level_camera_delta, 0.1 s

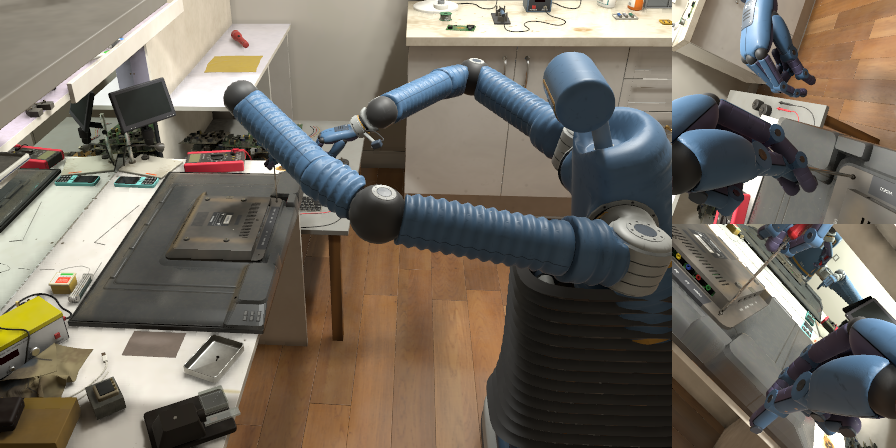R -60 866 1712, -35 94 -2, -94 -35 -4, 2, tips 16 29 144, 15 57 142, 6 35 83, -9 31 70. L -198 780 1593, -16 98 8, -59 -3 -81, 0, tips 16 -53 142, 24 -36 140, 5 -46 143, -9 -36 58. Camera 952, -1 52 85, 100 3 0

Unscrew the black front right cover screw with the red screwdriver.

R500499500500500500501t499497500i500500500m500500500r500500499 L507502495500454500500t502478492i494509495m500521488r500500501
